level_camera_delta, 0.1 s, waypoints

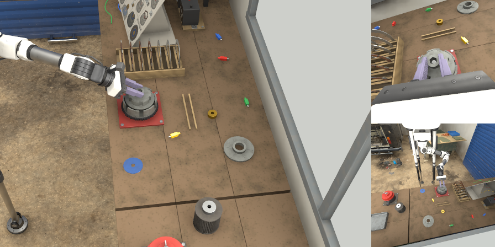R -79 1367 1249, 81 57 12, 16 -1 -99, 27. Base. Camera 2274, 5 78 63, 100 -6 0

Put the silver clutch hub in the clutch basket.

R499526500500500500489 B500500500
